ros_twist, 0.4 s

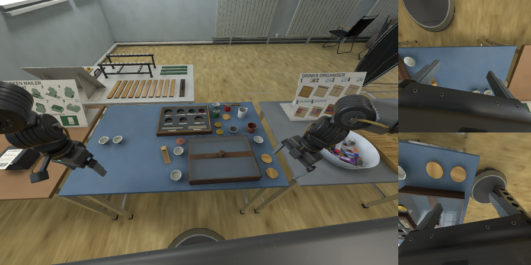R 376 -401 151, -2 23 -97, -95 -30 -5, 110. L 399 359 224, 0 0 -100, 31 95 0, 110. Base. Camera 127 -9 694, 65 -7 -76, -11 -99 0

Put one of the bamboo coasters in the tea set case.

right_twist: {linear: {x: 0.032, y: -0.002, z: 0.008}, angular: {x: -0.27, y: -0.12, z: 0.72}}
right_gripper: {position: 0.110}
left_twist: {linear: {x: 0.000, y: 0.000, z: 0.000}, angular: {x: 0.00, y: 0.00, z: 0.00}}
left_gripper: {position: 0.110}
cmd_vel: {linear: {x: 0.000, y: 0.000}, angular: {z: 0.000}}
